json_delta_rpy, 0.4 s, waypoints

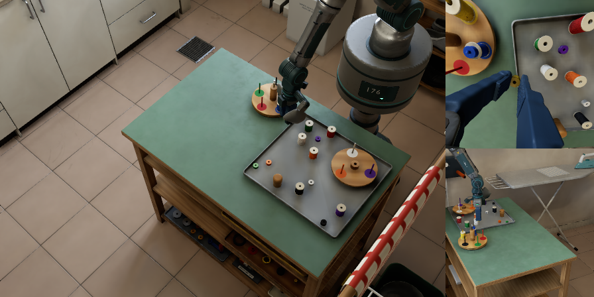R 413 -323 910, 0 1 -100, 74 67 1, 17. Base. Camera 1568 -211 2331, -55 -18 -81, -26 96 -4

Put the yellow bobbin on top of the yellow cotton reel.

{"arm": {"position": {"x": -133.1, "y": -16.1, "z": 33.5}, "rotation": {"roll": 0.0, "pitch": 0.6, "yaw": 0.0}, "grip": 0.14}, "base": {"forward": 0.1, "left": 0.0, "turn_left": 0.0}}
